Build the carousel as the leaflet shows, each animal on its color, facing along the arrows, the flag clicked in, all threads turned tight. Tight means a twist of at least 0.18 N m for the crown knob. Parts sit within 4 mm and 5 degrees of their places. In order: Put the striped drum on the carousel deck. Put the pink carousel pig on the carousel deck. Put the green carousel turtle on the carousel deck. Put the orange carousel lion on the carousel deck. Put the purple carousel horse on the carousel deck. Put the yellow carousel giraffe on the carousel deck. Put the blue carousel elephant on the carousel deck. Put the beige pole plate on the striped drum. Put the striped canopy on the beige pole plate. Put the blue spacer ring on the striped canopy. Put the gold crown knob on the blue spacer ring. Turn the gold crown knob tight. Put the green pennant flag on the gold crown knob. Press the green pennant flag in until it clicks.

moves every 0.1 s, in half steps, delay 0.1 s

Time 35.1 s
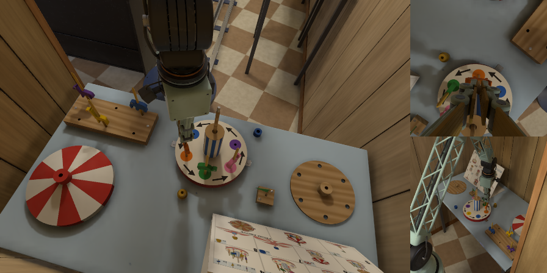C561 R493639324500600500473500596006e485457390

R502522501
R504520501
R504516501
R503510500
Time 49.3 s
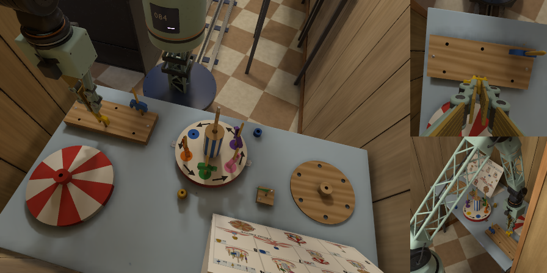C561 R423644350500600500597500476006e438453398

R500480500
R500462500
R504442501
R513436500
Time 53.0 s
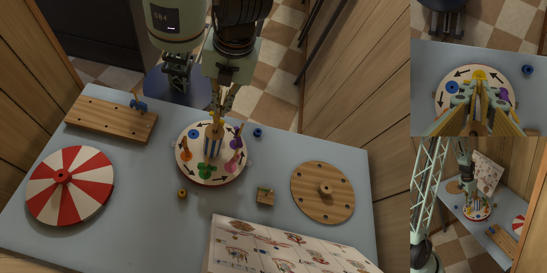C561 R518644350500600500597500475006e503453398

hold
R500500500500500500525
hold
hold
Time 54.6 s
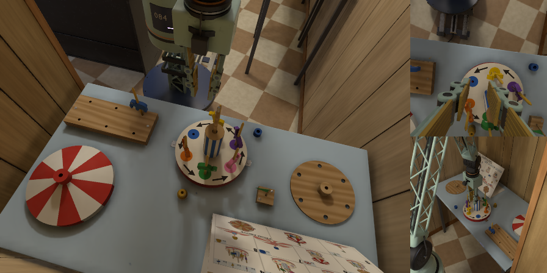C561 R501625353501600499597499476036e490439412

R372498526
R374498527
R378498525
R380500525
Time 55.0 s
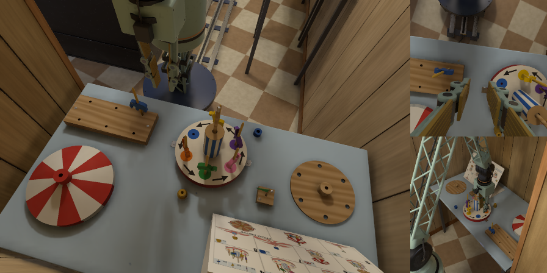C561 R470624359503600499597497476036e469435416

R399510521
R422522517
R454534509
R479538504
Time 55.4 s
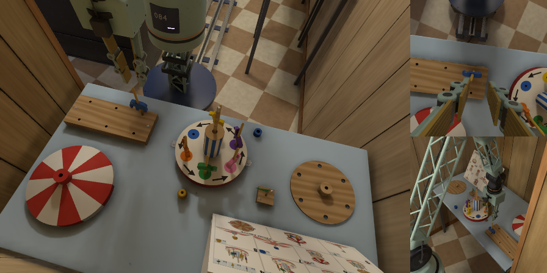C561 R454627363503600499597497475036e460436416

R493524502
hold
hold
R501502498
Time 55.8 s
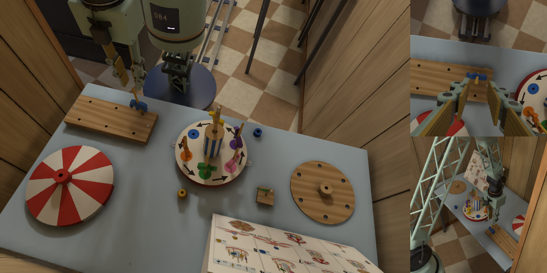C561 R452631363501600500597499476036e458439411

hold
R500500500
R500508500
R500524500
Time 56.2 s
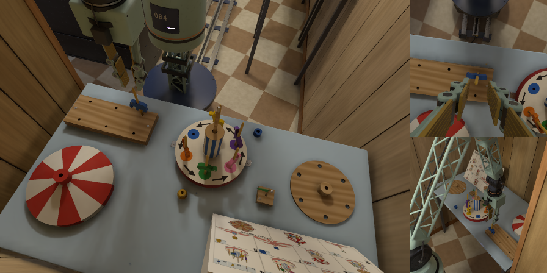C561 R452631363500600500597500476036e459439411

R498538499
R499546502
R499546502
R500538500
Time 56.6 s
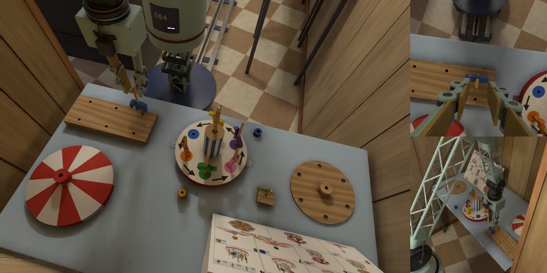C561 R452640363500600500597500475036e458444405

R500524500500500500464
hold
hold
hold
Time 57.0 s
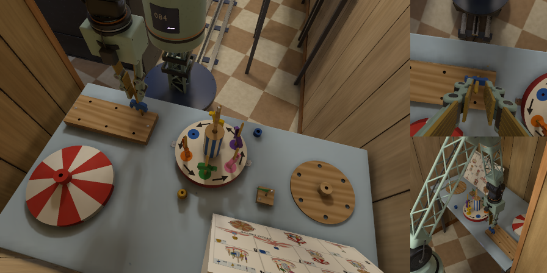C561 R452644363500600501597500475015e457448399

hold
hold
R499490502
R500474500
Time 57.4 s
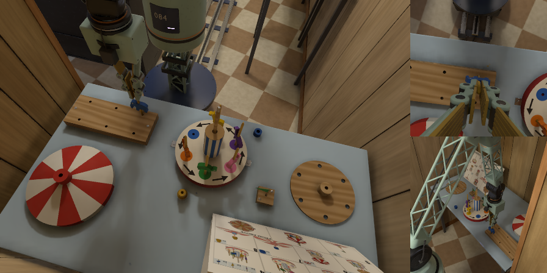C561 R452644363500600500597500475006e457448400

R502454501500496500500
R504440498500488500500
R516440492500478500500
R538452484502470501500
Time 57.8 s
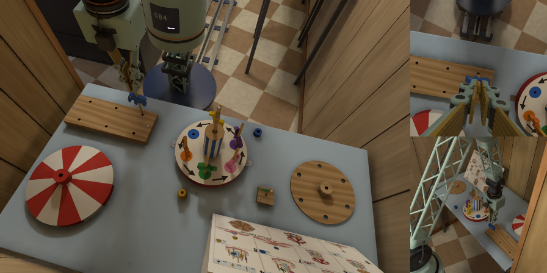C561 R453633363500600499598500482006e458441408

R564472474502460501500
R585488463503450500500
R600496457501444498500
R607498455500442497500
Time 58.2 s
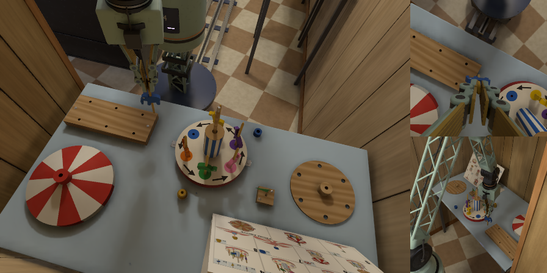C561 R471628355498600501598502520006e472439410

R608498458498442496500
R604498460499446494500
R589508466499452494500
R565524473498460493500
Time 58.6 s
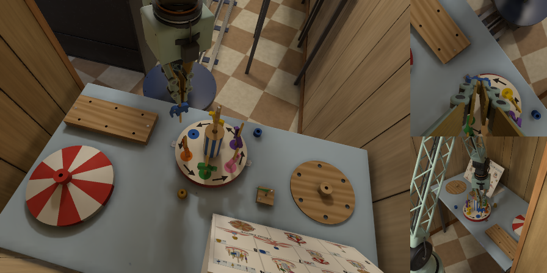C561 R493628347497600501581502558006e485442407

R541536481498468493500
R516538492498478496500
R504530498498488496500
R500514500
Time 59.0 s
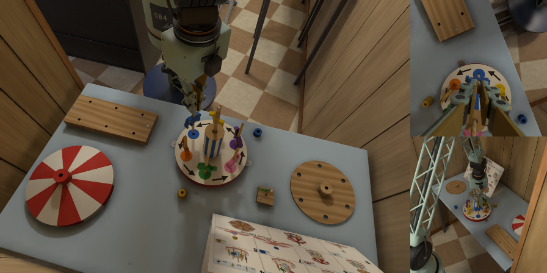C561 R498635344499600500570500572006e489447401

hold
hold
R500512500
R500524500
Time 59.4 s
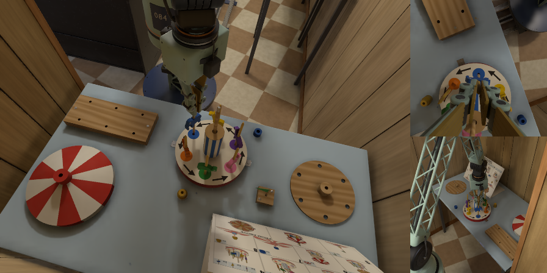C561 R498636345500600500570500572006e488448400

R501530498
R500528497
R501526496
R502526497
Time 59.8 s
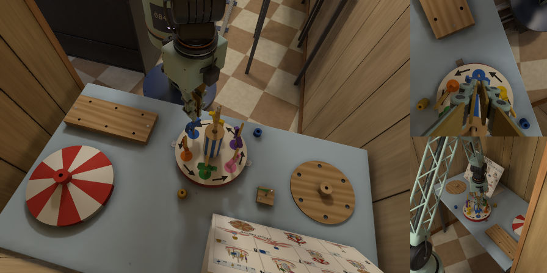C561 R498642344500600500570500572006e489451396

R501514498
hold
hold
hold
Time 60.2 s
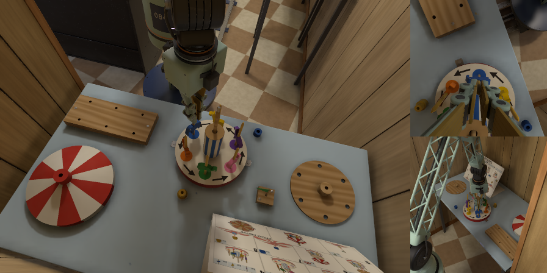C561 R499644344500600500570500572006e490453394

R500500500500500500525
hold
hold
hold
hold
